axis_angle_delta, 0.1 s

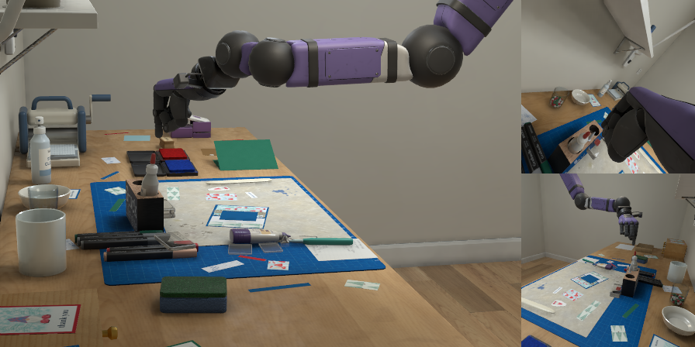R 234 611 925, 24 23 -94, 84 45 32, 0, tips 21 45 80, 18 50 119, 6 37 87, -9 31 78, -19 32 71. Camera -1268 766 1240, 95 -21 -25, -21 -98 2

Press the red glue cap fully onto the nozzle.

position: -1.3 0.7 -1.2; thumb: -0.1 0.0 0.0; index: 0.0 0.0 0.0; middle: 0.0 0.0 0.0; ring: 0.0 0.0 0.0; little: 0.0 0.0 0.0
